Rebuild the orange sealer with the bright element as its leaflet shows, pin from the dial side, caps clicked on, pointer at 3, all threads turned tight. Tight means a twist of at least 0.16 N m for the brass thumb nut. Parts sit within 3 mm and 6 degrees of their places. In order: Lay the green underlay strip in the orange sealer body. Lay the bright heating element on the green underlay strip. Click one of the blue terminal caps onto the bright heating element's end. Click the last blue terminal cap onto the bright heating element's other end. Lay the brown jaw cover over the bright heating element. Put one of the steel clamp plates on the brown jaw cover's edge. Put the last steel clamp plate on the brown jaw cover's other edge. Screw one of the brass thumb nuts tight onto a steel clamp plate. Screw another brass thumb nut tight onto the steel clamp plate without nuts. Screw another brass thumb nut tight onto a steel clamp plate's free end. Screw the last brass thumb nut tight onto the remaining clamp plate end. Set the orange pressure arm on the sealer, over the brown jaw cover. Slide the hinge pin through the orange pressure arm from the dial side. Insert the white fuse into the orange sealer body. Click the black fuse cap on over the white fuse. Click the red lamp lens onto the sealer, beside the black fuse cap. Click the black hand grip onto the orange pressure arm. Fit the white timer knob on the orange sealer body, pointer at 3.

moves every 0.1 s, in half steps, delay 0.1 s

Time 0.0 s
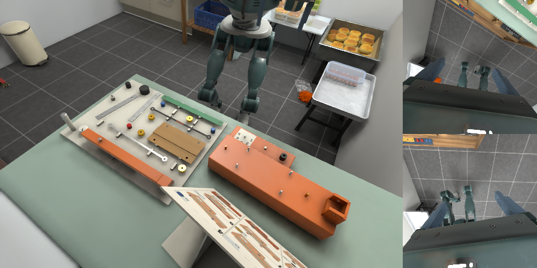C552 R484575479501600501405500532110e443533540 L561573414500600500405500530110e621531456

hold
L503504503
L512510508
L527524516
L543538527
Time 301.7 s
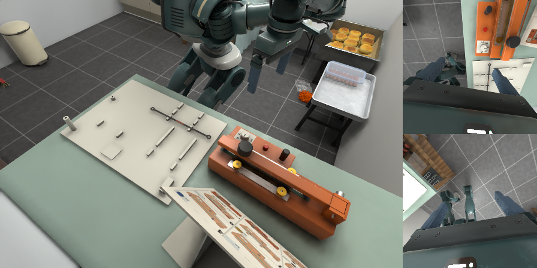C552 R395575486501600500446500584110e401533559 L544585363500600500425500434110e592557415

hold
hold
hold
hold
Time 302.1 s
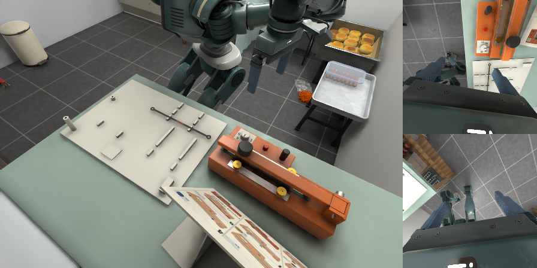C552 R395575486501600500446500584110e401533559 L544585363500600500425500434110e592557415

hold
hold
hold
hold
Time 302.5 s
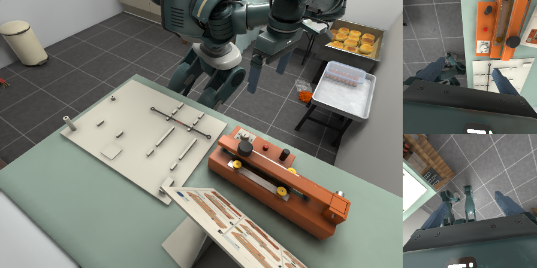C552 R395575486501600500446500584110e401533559 L544585363500600500425500434110e592557415

hold
hold
hold
hold
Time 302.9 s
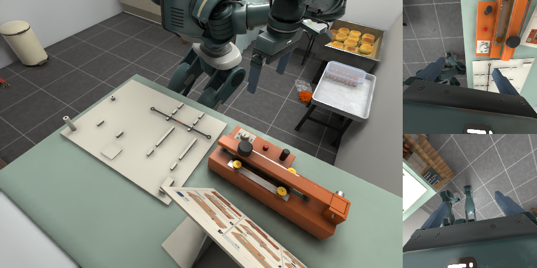C552 R395575486501600500446500584110e401533559 L544585363500600500425500434110e592557415

done
